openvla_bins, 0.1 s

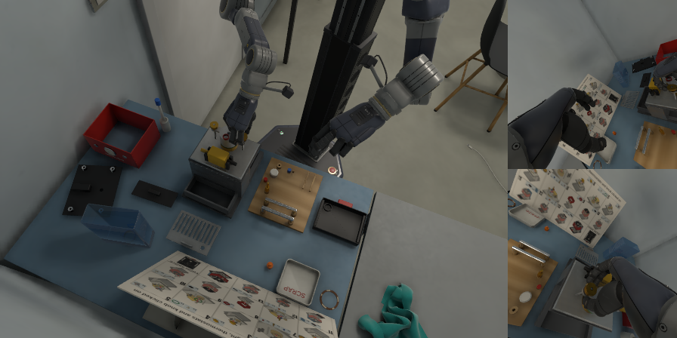R -32 -100 1017, -3 47 88, -51 75 -42, 26, tips 15 26 124, 24 66 125, 6 68 125, -10 43 56, -22 42 51. L 173 -49 780, -27 57 78, 84 -26 47, 64, tips 15 -7 125, 24 -86 126, 7 -86 126, -10 -41 66, -21 -39 59. Base. Camera 1068, 4 -48 -88

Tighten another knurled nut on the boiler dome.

128 128 128 129 109 94 74 128 128 128 128 128 128 128 128 128 128 128 129 128 128 129 128 128 128 128 128 128 171 128 128 128 128 128 128 128 128 128 128 128 128 128 128 128 128 128 128
